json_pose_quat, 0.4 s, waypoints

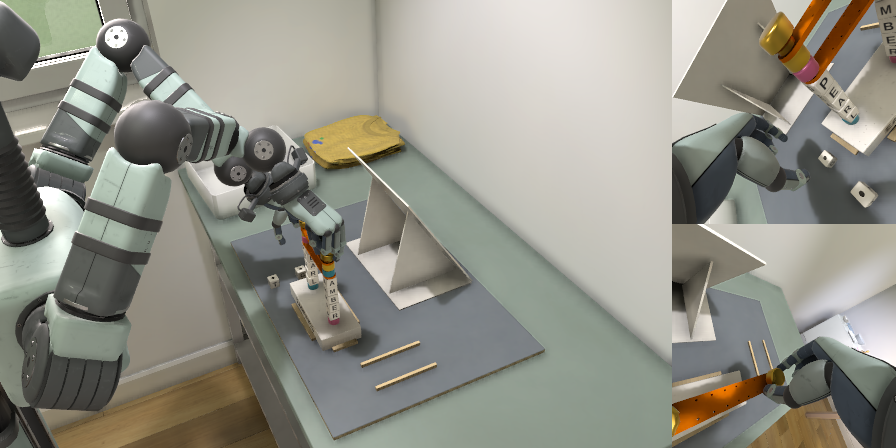R 475 -51 958, 0 0 -100, 53 -85 0, 13, tips 13 22 105, 13 57 106, 6 37 57, -8 35 51. L 483 141 861, 0 1 -100, -99 14 0, 31, tips 13 -10 104, 13 -69 105, 6 -36 62, -8 -34 55. Base. Camera 186 -862 1629, 29 76 -58, 91 -40 -7
{"right": {"position": [0.475, -0.051, 0.958], "rotation": [0.002, -0.961, -0.277, -0.001], "gripper": 0.013, "thumb": [0.013, 0.022, 0.105], "index": [0.013, 0.057, 0.106], "middle": [0.006, 0.037, 0.057], "ring": [-0.008, 0.035, 0.051]}, "left": {"position": [0.483, 0.141, 0.861], "rotation": [0.003, -0.657, 0.754, 0.003], "gripper": 0.031, "thumb": [0.013, -0.010, 0.104], "index": [0.013, -0.069, 0.105], "middle": [0.006, -0.036, 0.062], "ring": [-0.008, -0.034, 0.055]}, "base": [0.000, 0.000, 0.000]}

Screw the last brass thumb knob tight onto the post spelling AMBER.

{"right": {"rotation": [0.001, -0.924, -0.383, 0.001], "gripper": 0.017, "thumb": [0.013, 0.018, 0.105], "index": [0.013, 0.060, 0.106]}, "left": {"rotation": [0.004, -0.657, 0.754, 0.003], "thumb": [0.013, -0.009, 0.104]}}
